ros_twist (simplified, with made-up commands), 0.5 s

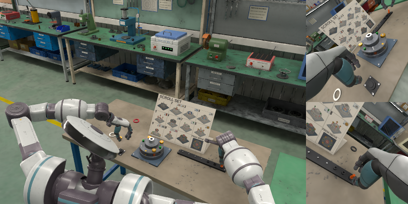R 665 -521 79, 0 0 -100, 97 -24 0, 28, tips 21 34 153, 33 82 154, 9 82 154. L 673 104 91, -1 -1 -100, -74 67 0, 31, tips 21 -32 153, 34 -83 155, 9 -84 154. Base. Camera -526 -457 1104, 83 25 -50, 29 -96 0

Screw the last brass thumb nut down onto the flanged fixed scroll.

right_twist: {linear: {x: 0.000, y: 0.000, z: 0.000}, angular: {x: 0.00, y: 0.00, z: 0.00}}
right_gripper: {position: 0.028}
right_thumb: {thumb_x: 0.000, thumb_y: 0.000, thumb_z: 0.000}
right_index: {index_x: 0.000, index_y: 0.000, index_z: 0.000}
right_middle: {middle_x: 0.000, middle_y: 0.000, middle_z: 0.000}
left_twist: {linear: {x: 0.118, y: 0.092, z: -0.057}, angular: {x: 0.00, y: 0.00, z: 0.65}}
left_gripper: {position: 0.031}
left_thumb: {thumb_x: 0.000, thumb_y: 0.000, thumb_z: 0.000}
left_index: {index_x: 0.000, index_y: 0.000, index_z: 0.000}
left_middle: {middle_x: 0.000, middle_y: 0.000, middle_z: 0.000}
cmd_vel: {linear: {x: 0.000, y: 0.000}, angular: {z: 0.000}}
